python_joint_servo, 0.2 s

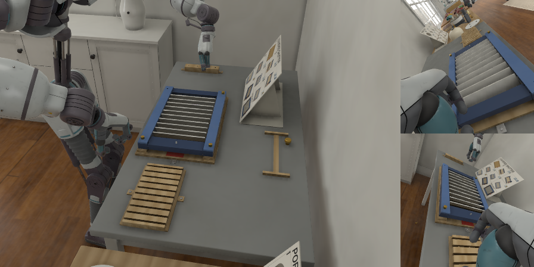R joints 73 107 -91 127 116 -40 -63, 337 -452 992, 0 0 -100, 47 88 0, 29, tips 24 24 134, 24 93 136, 9 55 93. L joints 58 71 -66 114 98 -52 -50, 514 271 942, 2 0 -100, -17 99 0, 11, tips 24 -36 133, 26 -80 135, 9 -54 93. Torso joints 555. Base. Camera 757 -1329 1736, -13 80 -59, 99 16 0
right.servo_j([1.278, 1.862, -1.592, 2.208, 2.029, -0.697, -1.104])
right.gripper.move(0.029)
right.move_thumb(0.024, 0.024, 0.134)
right.move_index(0.024, 0.093, 0.136)
right.move_middle(0.009, 0.055, 0.093)
left.servo_j([1.011, 1.231, -1.160, 1.984, 1.718, -0.915, -0.878])
left.gripper.move(0.011)
left.move_thumb(0.024, -0.036, 0.133)
left.move_index(0.026, -0.080, 0.135)
left.move_middle(0.009, -0.054, 0.093)
torso.move(0.555)
base.move(0.000, 0.000, 0.000)

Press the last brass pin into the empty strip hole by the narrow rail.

right.servo_j([1.277, 1.862, -1.591, 2.209, 2.026, -0.698, -1.101])
right.gripper.move(0.030)
right.move_index(0.025, 0.094, 0.135)
right.move_middle(0.009, 0.054, 0.092)
left.servo_j([0.961, 1.409, -1.161, 2.095, 1.752, -0.809, -0.837])
